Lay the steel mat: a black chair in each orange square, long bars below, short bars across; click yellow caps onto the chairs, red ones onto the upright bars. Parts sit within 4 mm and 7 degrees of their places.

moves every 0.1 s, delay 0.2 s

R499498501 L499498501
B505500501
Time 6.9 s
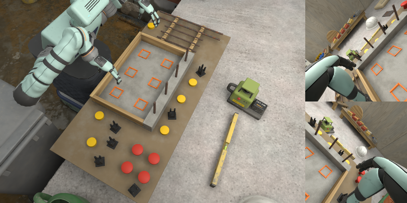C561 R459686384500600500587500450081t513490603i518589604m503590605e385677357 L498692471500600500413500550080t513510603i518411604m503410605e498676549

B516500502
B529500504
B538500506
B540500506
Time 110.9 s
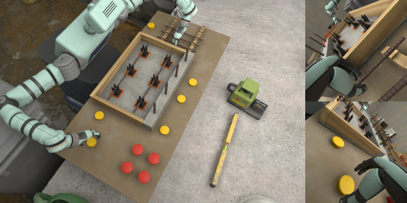C561 R432743333501600500585500553066t512500605i518578606m503578606e351701357 L539746484500600500547500588018t513477604i517446605m503447605e511700564

Lt500497500i500504500m500505500
Lt500496500i500505500m500505500
Lt500496500i500505500m500505500
Lt500501500i500505500m500500499
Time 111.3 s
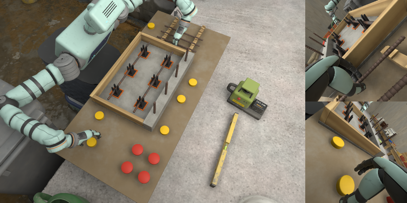C561 R432743333501600500585500553066t512500605i518578606m503578606e351701357 L539746484500600500547500588009t513474604i517450605m503453605e511700564

Li500505500m500500499
Lt500497499i500501499m500503499
Lt501491498i500503498m501505499
Lt501489498i500503498
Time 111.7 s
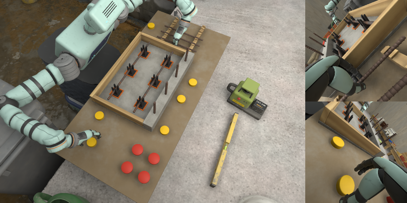C561 R432743333501600500585500553066t512500605i518578606m503578606e351701357 L539746484500600500547500588008t513475604i518455606m503454605e511700564

hold
Li500504499m500504498
L499498501t501492498
L499495501
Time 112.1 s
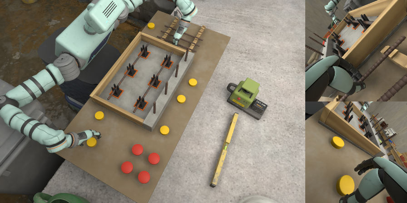C561 R432743333501600500585500553066t512500605i518578606m503578606e351701357 L539746484500600500547500588005t513472605i518454605m504455606e511700564

L499490501
L499481501
L497473499e501493496
L491469496
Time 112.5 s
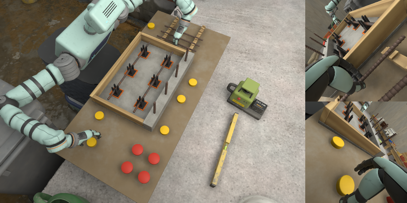C561 R432743333501600500585500553066t512500605i518578606m503578606e351701357 L539744485500600500547500588005t513472605i518454605m503454606e511699564

L485469492
L476474485
L468480478
L462486472
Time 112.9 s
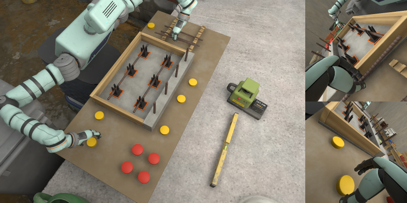C561 R432743333501600500585500553066t512500605i518578606m503578606e351701357 L534731482500600500547500588005t514472605i518454606m503455606e511696563

L459491468
L459494465
L461496463e517497471
L462498461e519496465
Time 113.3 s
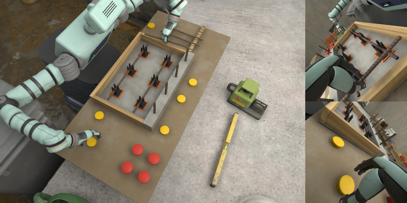C561 R432743333501600500585500553066t512500605i518578606m503578606e351701357 L518726468501600500547499588005t514472605i518454606m503455606e516695556

L463498460e520500458
L467499458e519500453
L470500457
L475501457
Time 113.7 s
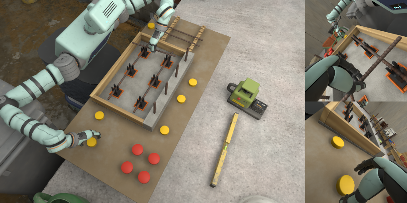C561 R432743333501600500585500553066t512500605i518578606m503578606e351701357 L502726451500600501547499588005t514472605i518454606m503455606e524694538

L480502459
L486504466
L492505474
L496505484
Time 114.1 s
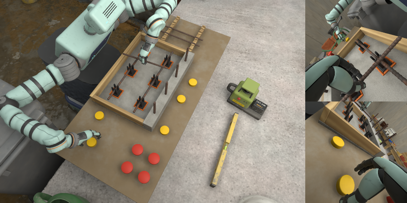C561 R432743333501600500585500553066t512500605i518578606m503578606e351701357 L492727432500600501547499588005t514472605i518454606m503455606e528693518

L498505492t499492497m500504498
hold
L500499500
hold
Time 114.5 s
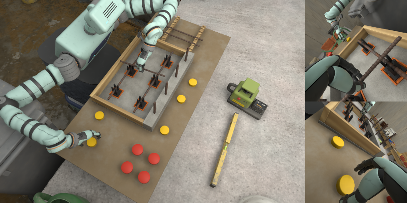C561 R432743333501600500585500553066t512500605i518578606m503578606e351701357 L490730425500600500547500588005t513472605i518454606m503455606e528694513

hold
L500499501501504502500
L500500501502507504500
L500503500502505503500
